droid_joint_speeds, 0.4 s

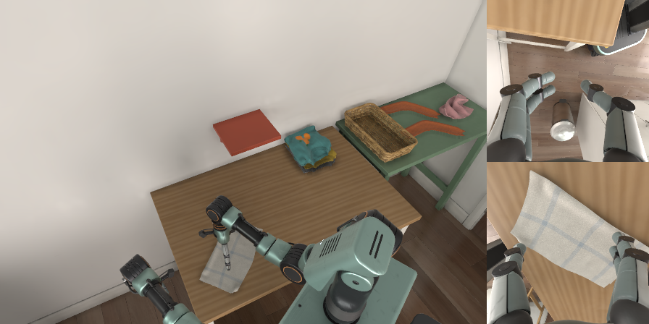R joints 25 -7 79 -1 -108 42, 529 -170 74, -8 9 -99, 77 -63 -11, 126, tips 0 -75 145, 12 74 146, -12 74 146. L joints 39 -12 54 -2 -102 -14, 570 101 75, -16 -11 -98, -92 39 10, 39, tips 0 29 146, 12 -28 147, -12 -28 147. Torso joints 771. Base. Camera 33 296 1297, 43 -52 -74, -79 -61 -3

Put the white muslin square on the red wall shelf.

[-0.19, 0.02, 0.24, -0.08, 0.04, 0.56, 0.00, 0.000, 0.000, 0.000, 0.000, 0.000, 0.000, 0.000, 0.000, 0.000, -0.04, -0.05, 0.07, -0.12, 0.11, -0.38, 0.69, 0.000, 0.000, 0.000, 0.000, 0.000, 0.000, 0.000, 0.000, 0.000, 0.000, 0.000, 0.000, 0.000]
